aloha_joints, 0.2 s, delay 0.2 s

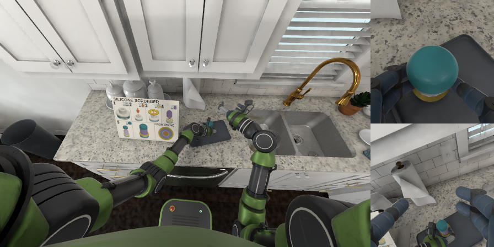R joints 6 -10 140 54 -67 78, 545 -166 1318, 91 6 -41, -4 -97 -24, 64, tips 0 -41 145, 12 40 147, -12 40 147. L joints -27 18 61 54 -44 52, 638 -113 971, 67 -23 -71, -33 -95 0, 39, tips 0 27 145, 12 -29 147, -12 -28 147. Torso joints 835. Base. Head 5 57. Camera 103 5 1828, 54 5 -84, 9 -100 0
[-0.465, 0.314, 1.063, 0.943, -0.773, 0.906, 0.31, 0.000, 0.027, 0.145, 0.012, -0.029, 0.147, -0.012, -0.028, 0.147, 0.108, -0.176, 2.447, 0.947, -1.170, 1.358, 0.50, 0.000, -0.041, 0.145, 0.012, 0.040, 0.147, -0.012, 0.040, 0.147, 0.835, 0.000, 0.000, 0.000, 0.085, 0.996]

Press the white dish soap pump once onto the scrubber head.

[-0.465, 0.298, 1.140, 0.896, -0.809, 0.974, 0.18, 0.000, -0.005, 0.130, 0.012, -0.001, 0.137, -0.012, -0.002, 0.137, 0.108, -0.177, 2.448, 0.947, -1.170, 1.358, 0.50, 0.000, -0.040, 0.145, 0.012, 0.040, 0.147, -0.012, 0.040, 0.147, 0.835, 0.000, 0.000, 0.000, 0.085, 0.996]
